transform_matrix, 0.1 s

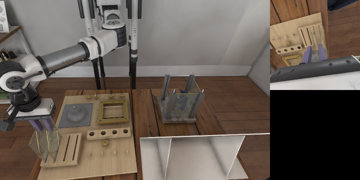R 859 -214 187, 0 0 -100, 4 -100 0, 23. Base. Camera 1183 65 646, -74 8 -67, 8 100 3
matrix: 0.999 0.040 -0.002 0.859 0.040 -0.999 0.000 -0.214 -0.002 0.000 -1.000 0.187; gripper: 0.023
base: 0.000 0.000 0.000

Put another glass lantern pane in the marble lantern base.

matrix: 0.999 0.040 -0.001 0.859 0.040 -0.999 -0.001 -0.214 -0.001 0.001 -1.000 0.160
